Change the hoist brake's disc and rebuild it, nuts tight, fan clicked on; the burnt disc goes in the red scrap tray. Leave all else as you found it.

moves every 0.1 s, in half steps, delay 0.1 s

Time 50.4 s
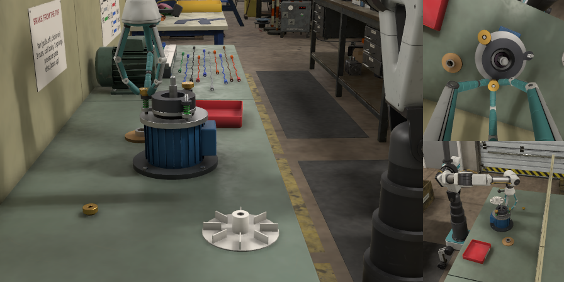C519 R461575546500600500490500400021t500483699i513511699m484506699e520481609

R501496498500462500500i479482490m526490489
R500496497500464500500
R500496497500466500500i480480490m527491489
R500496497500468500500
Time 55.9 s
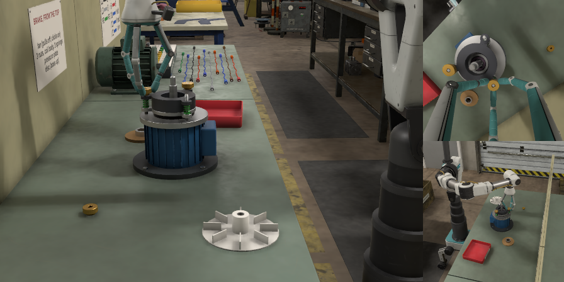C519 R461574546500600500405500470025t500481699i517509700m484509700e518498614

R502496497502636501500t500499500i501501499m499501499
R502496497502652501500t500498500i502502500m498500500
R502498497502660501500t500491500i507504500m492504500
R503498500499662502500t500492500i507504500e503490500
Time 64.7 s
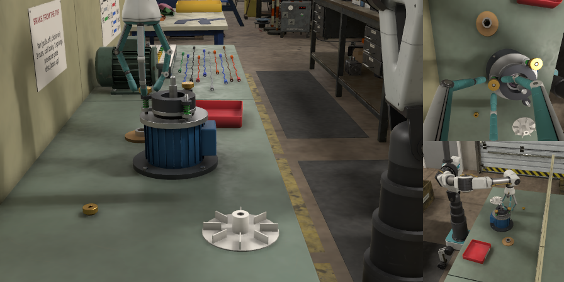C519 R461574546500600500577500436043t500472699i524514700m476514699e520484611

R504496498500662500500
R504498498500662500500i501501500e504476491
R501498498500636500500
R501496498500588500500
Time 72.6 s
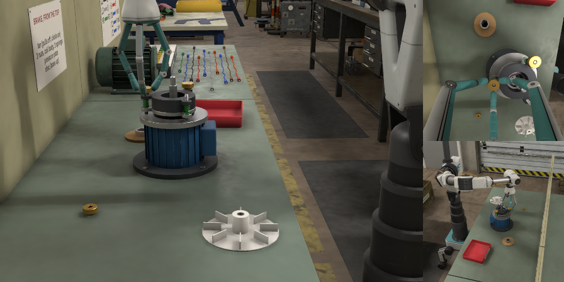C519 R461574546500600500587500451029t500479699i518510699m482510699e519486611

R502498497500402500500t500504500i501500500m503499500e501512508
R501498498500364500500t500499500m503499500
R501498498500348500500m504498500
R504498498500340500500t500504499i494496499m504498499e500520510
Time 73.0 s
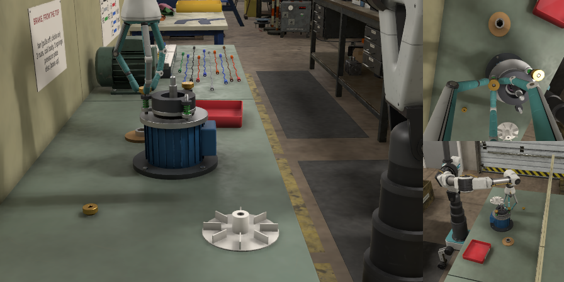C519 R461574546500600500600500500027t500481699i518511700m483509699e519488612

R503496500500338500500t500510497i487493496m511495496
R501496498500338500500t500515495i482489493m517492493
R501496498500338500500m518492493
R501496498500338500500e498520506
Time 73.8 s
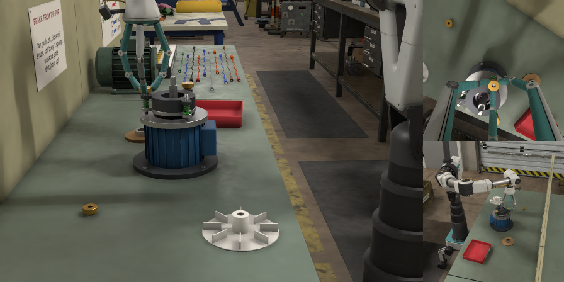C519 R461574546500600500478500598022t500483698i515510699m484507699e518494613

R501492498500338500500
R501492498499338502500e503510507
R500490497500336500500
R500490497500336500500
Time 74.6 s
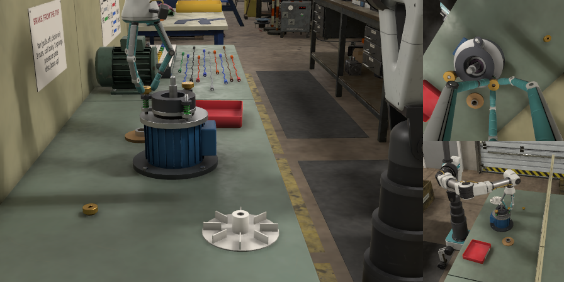C519 R461573546500600500405500469022t500483699i516509699m485507699e518498614

hold
R501490496499498502500
hold
hold
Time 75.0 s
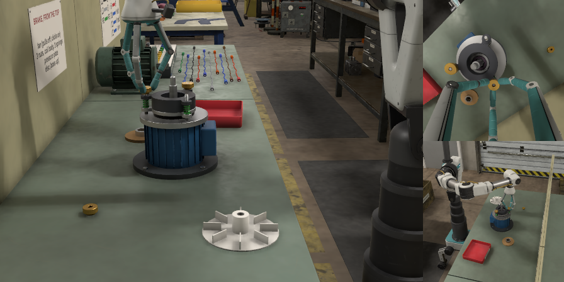C519 R461573546500600500407500462022t500483699i516509699m485507699e518498614

R502496497500500500500
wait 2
R502496497
R502494497t500508498i490494497m511496497
R501490496t500501500i498499500m502499500
R502490494500518500500t500499500i501500500m499500500
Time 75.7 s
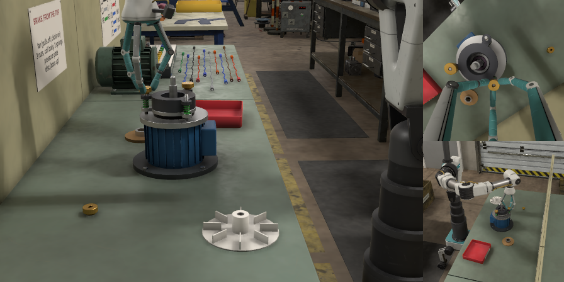C519 R461573546500600500407500462023t500483699i516509699m484507699e518498614

R502492494500564500500t500499500i501501500m499501500
R502498497500612500500t500499499i502501499m499501499
R502502497502644501500t500498499m499501499e505490503
R501504498502656501500t500493500i506504500m493504500
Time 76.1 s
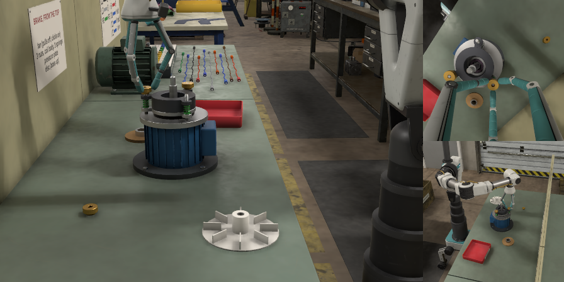C519 R461573546500600500400500498028t500480699i518510699m482509699e518497614

R502502497502660501500t500492501i506504501m493505500
R502500497499662502500t500495501
R503498500499664502500m499502500e505492503
R503498500499664502500
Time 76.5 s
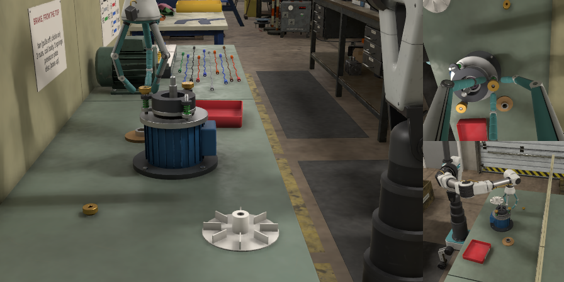C519 R461573545500600500435500576043t500472699i524514700m475514699e518496614

R503496500500662500500i501500500e504486501
R502498497500644500500t500499500
R501496498500598500500
hold
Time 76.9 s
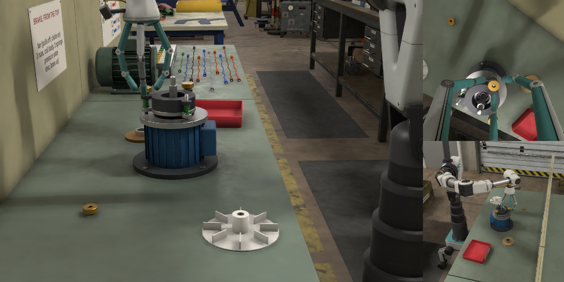C519 R461573546500600500514500599044t500472699i524514700m476514699e518493613

R503498500500520500500
hold
hold
R502498497
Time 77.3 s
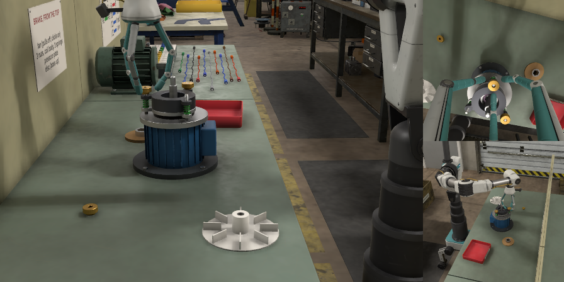C519 R461573546500600500528500596044t500471699i525514700m476514699e518493613

Rt500501500i498499500m501499500
Rt500505500i495497500m504498500
Rm504498500
Rt500505500i495497500m504498500
Rt500505500i495497500m504498500
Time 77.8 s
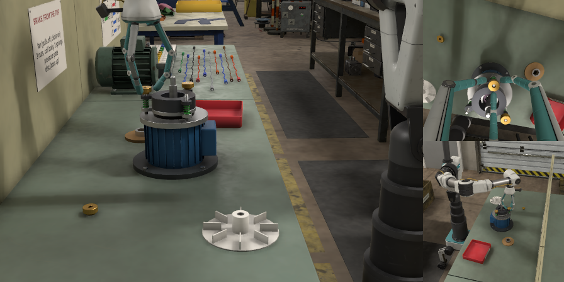C519 R461573546500600500528500596035t500476699i520511700m479512699e518493613

Rt500505500i495497500m503498500
R504498498500496500500t500505500i495497500m503498500
R504498498500460500500t500505500i499500499m503498500
R504496498500410500500t500505500i500500499m504498500e499508502
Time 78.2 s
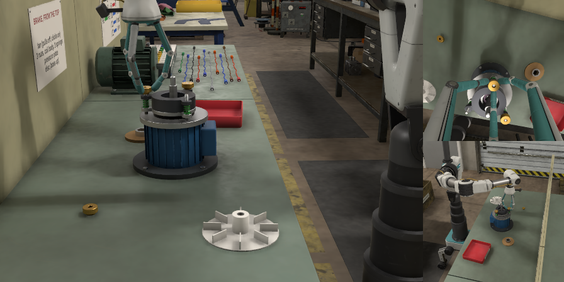C519 R461573546500600500527500596025t500482700i516509700m483510699e518494613

R502496497502370501500t500504498i492495497m505497498
R501496498502348501500t500508497i485490495m510494496
R501494498500342500500t500509497i485490495m512494496e501512506
R501492498500338500500t500510497i485490495m514494495
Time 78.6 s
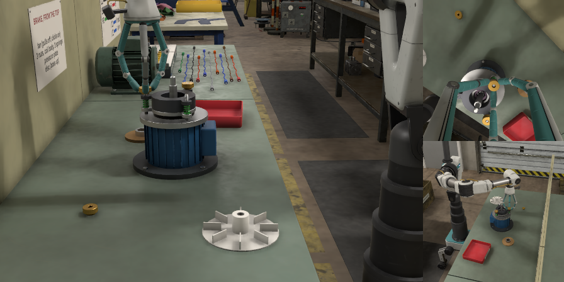C519 R461573546500600500460500592023t500483699i515509699m483509699e518495614

R501492498500338500500t500512496i484490494m516493494
R501494498500338500500t500513495i483489493m518492493
R501494498500338500500m517492494e501512506
R501494498500340500500i482489493
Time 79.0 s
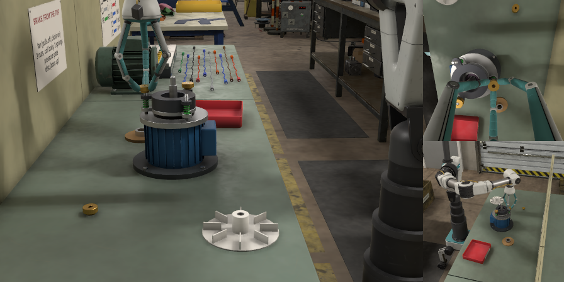C519 R461573546500600500404500527022t500484699i515508699m484509699e518497614

R502494497500376500500t500513496m517493494
R502496497502426501500
hold
Rt500511497i484490494m515494495
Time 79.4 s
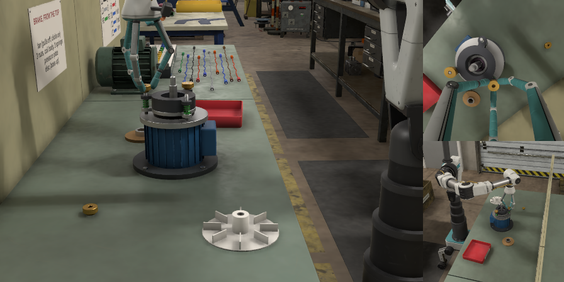C519 R461572546500600500406500465022t500483699i515508699m484509699e518498614

R501496498500496500500t500513496i482489493m516493494
Rt500511497i484490494m515494495
Rt500510497i485492495m513495496
Rt500512497i483491494m514494495
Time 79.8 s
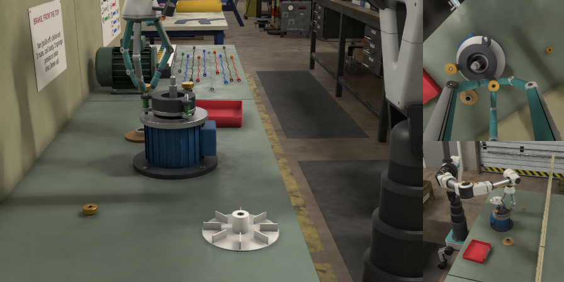C519 R461572546500600500408500462022t500483699i515508699m484509699e518498614

R502492497t500513496i481490493m516492494
R501478496500502500500
R494468488500516500500
R482472470500544500500
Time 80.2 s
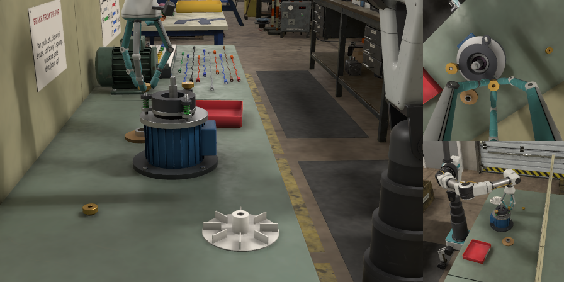C519 R461571546500600500407500462022t500484699i515508700m484509699e518497614

R471490451500578500500t500508497i486492495m512495496
R458512434502610501500t500509498i486491495e459494437
R451530424502632501500t500510497i484490494m514494495e452502425
R450544421502642501500t500512496i482489493m516492494e453506421
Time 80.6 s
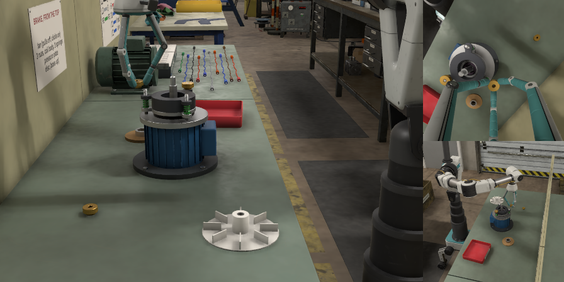C519 R456570538500600500400500505022t500483699i515508700m484510699e512496605

R451556424499648502500i481489493e453514424
R453566428499648502500
R456572433499650502500
R462582439500650503500m517492494
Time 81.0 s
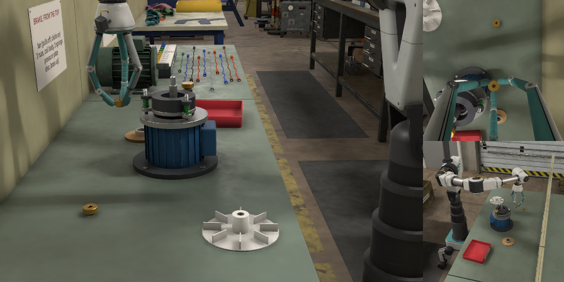C519 R447579526500600500434500575022t500484698i515508700m484510699e505499592

R468588448500650503500
R474594457500650503500
R478598465499642502500
R484602474499626502500
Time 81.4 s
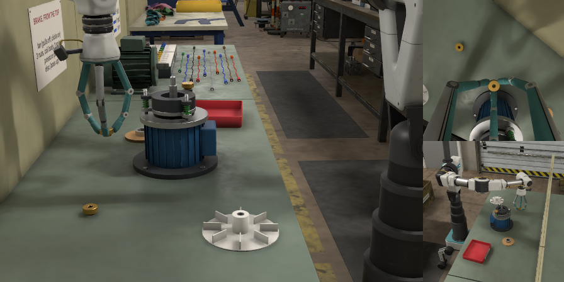C519 R442594518500600501511499599022t500484698i515508700m485510699e500506582

R491600481499600502500e487552469
R495592489500564503500e492546477
R499576494t500510497i483491493m514493495e494542484
R501556498t500508498i485492495m512493496e497532491
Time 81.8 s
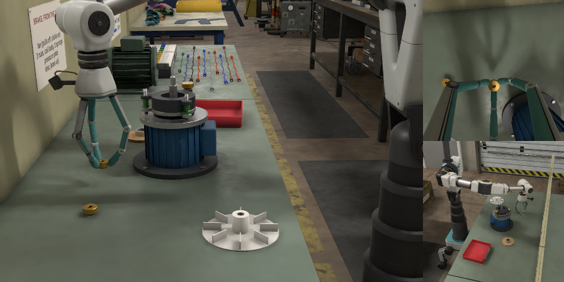C519 R440610515500600500559500581022t500484698i515508700m485510699e499513578

R501534498t500507498i486492495m511494496
Rt500508498i485491494m512494496
R504504498500500500500t500510497i483491493m514494495
Rt500512497i482490493m516492495
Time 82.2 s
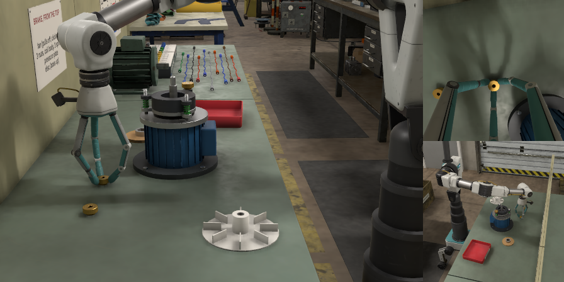C519 R440616515500600500562500579022t500483699i515508700m484509699e499516577

Rt500512496i481489493m517492494
hold
Rt500510497i484491494m514493495
Rt500504499i493496498m506497498
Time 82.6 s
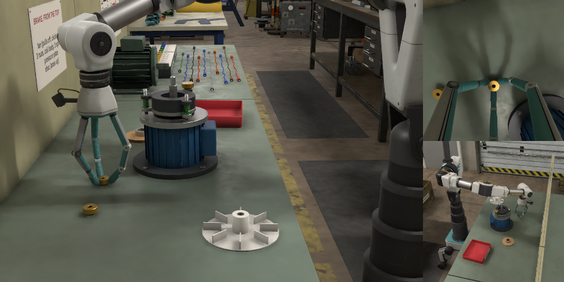C519 R440616516500600500562500579022t500484699i515508700m484510699e499516577

Rt500499500i501500500m499500500
Rt500499500i501501500m499501500
Rt500498500i501501500m499501500
Rt500498500i501501500m498501500
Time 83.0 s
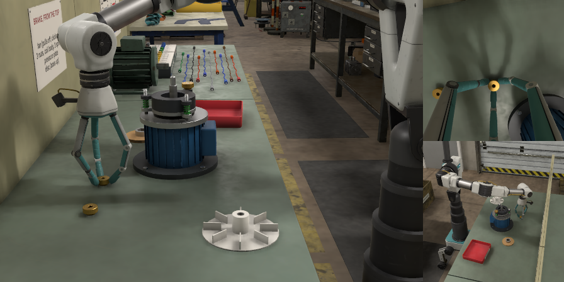C519 R440616516500600500562500579026t500482699i517509700m483510699e499516577

Rt500496500i504502500m496502500
R502482497t500492500i508504499m493504500
R502460497m495503500
R504424501500512500500t500495500i504503500
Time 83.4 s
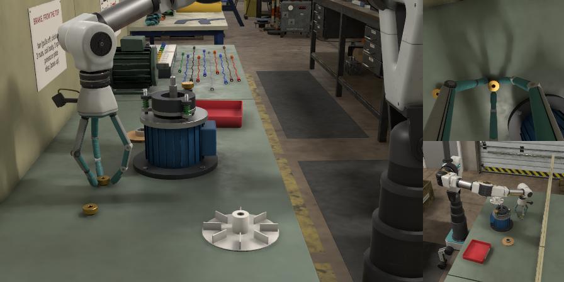C519 R440615515500600500562500579039t500475699i523512699m477513699e499515578

R511394505500528500500
R520372517500558500500
R534364528500588500500
R546366542500610500500
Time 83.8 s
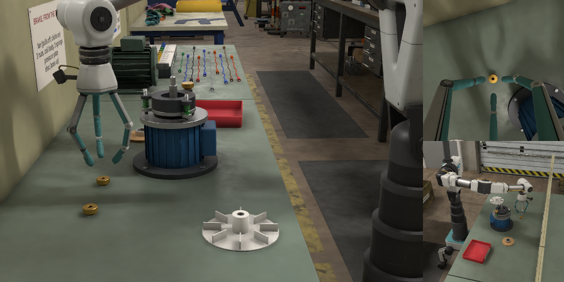C519 R441599517499600500575500566044t500472699i525515699m476514699e501504583

R558372553500620500500e541414570
R567380564501626498500e549418576
R576388570500628497500e559422583
R583400577500628497500e567432589
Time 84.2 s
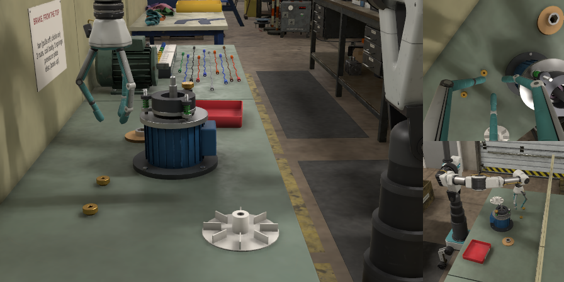C519 R450579526499600500600501506044t500472699i525515700m476514699e508490596

R588408581500628497500
R594418585501628498500
R598430590501628498500
R600448594501628498500
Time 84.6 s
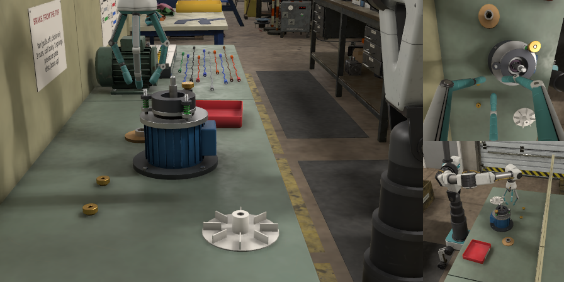C519 R464565539499600500580501440044t500472699i525515700m476514699e521481611

R602468595498628499500e599486596
R594498585500624497500e590498585
R578526569500618497500e574508569
R554554548501594498500
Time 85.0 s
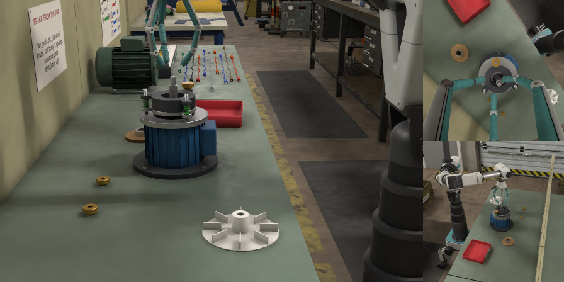C519 R479560555499600500522500403044t500472699i525515700m476514699e536479625

R532572527501566498500
R516570511
R508556503500516500500e496534512
R506534499e496530509
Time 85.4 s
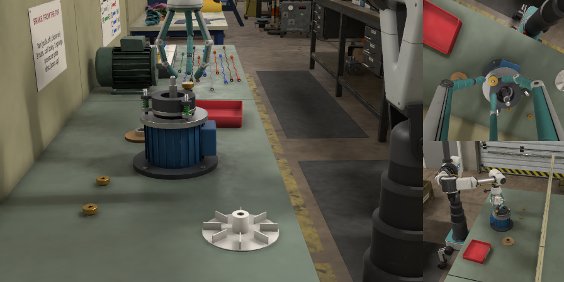C519 R484571560500600500487500401044t500472699i525515700m476514699e538483629

R504516498500502500500e500518507
Re501512506
hold
hold
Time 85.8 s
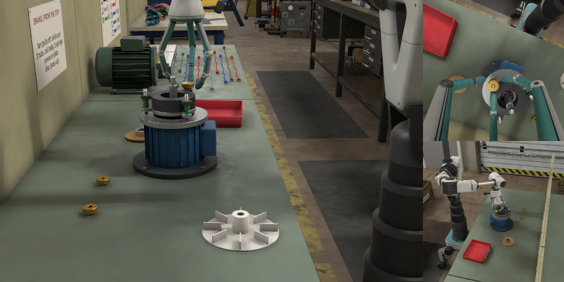C519 R485574560500600500485500401044t500472699i525515700m476514699e538485629

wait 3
R501498498
R500498500
hold
hold
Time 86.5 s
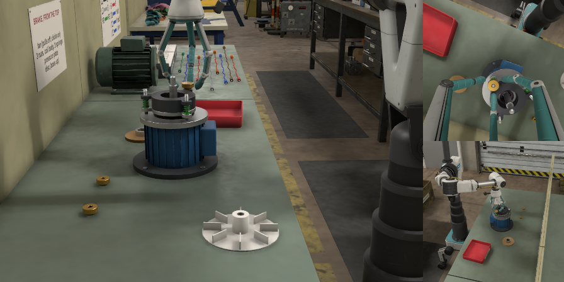C519 R484575560500600500485500401044t500472699i525515700m476514699e538485629

hold
Ri499499500
Rt500504500i496497500m503498500
hold
Rt500504500i496498500m503498500
Rt500504500i496498500m503498500
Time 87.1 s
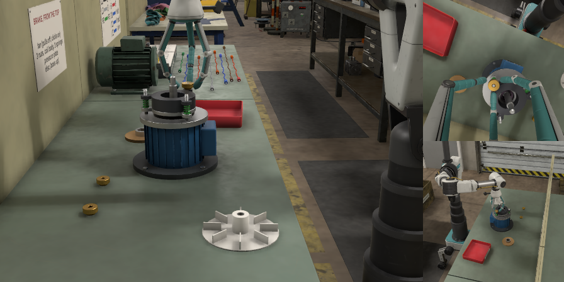C519 R484575560500600500485500401036t500476699i521512699m479512699e538485629

Ri496498500m503498500
Rt500504500i496498500m503498500
Rt500504500i496498500m503498500
Ri496498500m503498501
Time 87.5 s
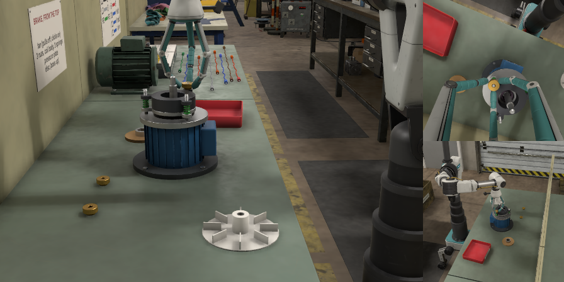C519 R484575560500600500485500401026t500481699i517510700m482510699e538485629

Rt500504501i500500499m503498501
Rt500499500i500500499m504498500
Rt500505498i491495497m507496497
Rt500511495i483490494m514492494
Rt500513495i481489493m516491493
Rt500512496
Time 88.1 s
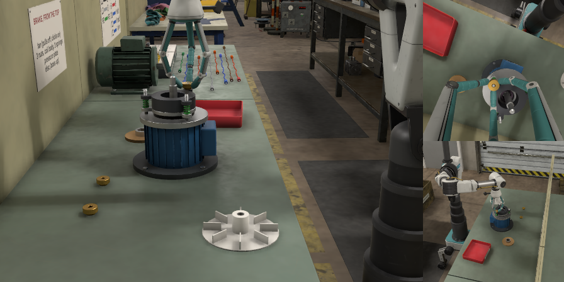C519 R484575560500600500485500401022t500483698i515509699m485508699e538485629

R502498497500490500500
R502496497500476500500
R502496497500464500500i483489494m516492494
R501496498500460500500t500513496i482488493m518492493
R501498498502460501500t500515495i481485492m522491492
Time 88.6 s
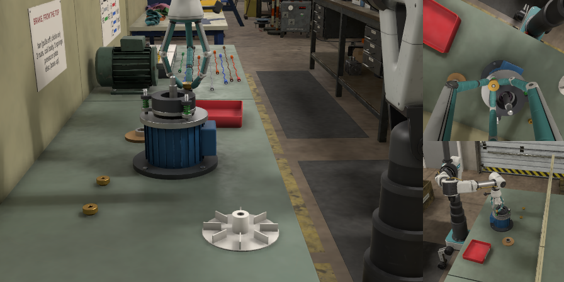C519 R484575560500600500498500400022t500483698i514510699m484507699e538486629

R501498498502460501500t500517494i480483491m525491490
R501496498502464501500t500518494i480480490m527492490
R501496498500466500500m527493490
R502496497500470500500i481477490m528495490e505502506
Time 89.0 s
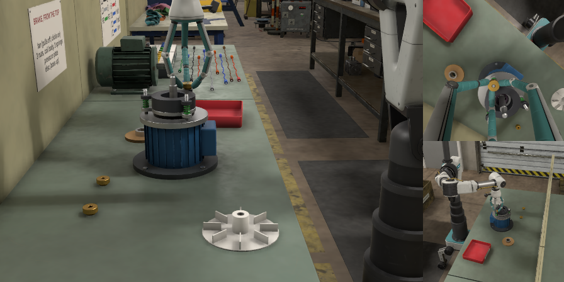C519 R484575560500600500518500402022t500483698i512513699m483505699e537487630

R502496497500470500500
R502496497500470500500i483474490m529498490
R502496497500470500500
R502496497500470500500i484473490m530500490
